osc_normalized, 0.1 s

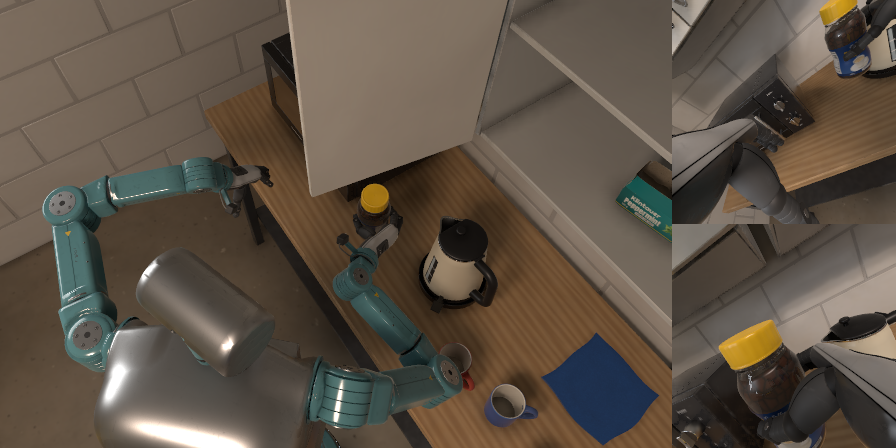R 538 -201 1112, 83 44 -34, 46 -89 -1, 64, tips 15 7 124, 21 85 126, 4 87 125. L 519 100 1123, 0 -1 -100, -89 45 0, 96, tips 15 12 123, 21 -106 124, 4 -106 125. Camera -227 -322 2346, 50 14 -86, 22 -98 -3

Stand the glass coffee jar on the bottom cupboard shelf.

[-0.007, -0.100, 0.111, -0.002, -0.005, -0.035, -0.01, 0.000, 0.000, 0.000, 0.000, 0.000, 0.000, 0.000, 0.000, 0.000, 0.000, 0.000, 0.000, 0.000, 0.000, 0.000, -1.00, 0.000, 0.000, 0.000, 0.000, 0.000, 0.000, 0.000, 0.000, 0.000]
